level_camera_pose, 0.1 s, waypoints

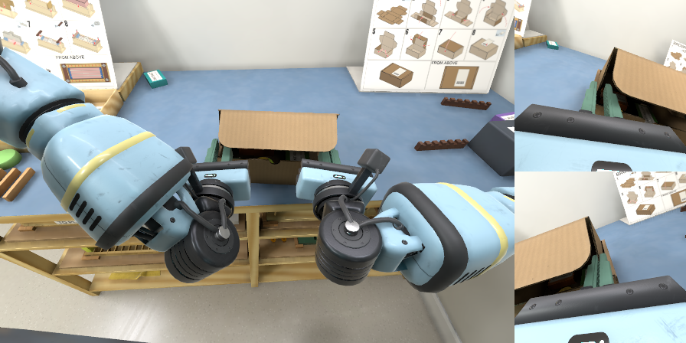R 134 292 315, 12 11 99, 99 8 -13, 2. L -68 289 318, 0 10 100, 100 -8 1, 14. Base. Camera 1267, 0 75 66, 100 0 0
R533573329512511599599508487002 L483572330500510600600492501014 B500500500

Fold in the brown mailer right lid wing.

R533573329512511599599508487000 L483572327500509600600491501010
